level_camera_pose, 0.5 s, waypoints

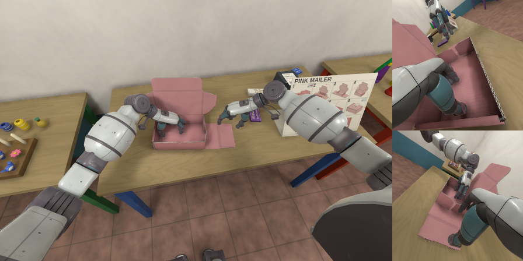R 164 661 520, -20 98 2, -98 -20 7, 49, tips 22 11 153, 22 106 154, 8 55 93. L -128 730 518, 0 100 0, -96 0 -27, 71, tips 21 -13 153, 30 -104 155, 6 -104 154. Base. Head -9 54. Camera 1532, 0 81 59, 100 0 0
R541665380480598502402480507049t500500500i500500500m500500500 L468682379500600500404500473071t500500500i500500500m500500500 B500500500 E500500

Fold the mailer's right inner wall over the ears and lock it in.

R544675382477597503403477507033t502511484i503487482 L468688379499600500404499472081t500504500i500490499m500497501
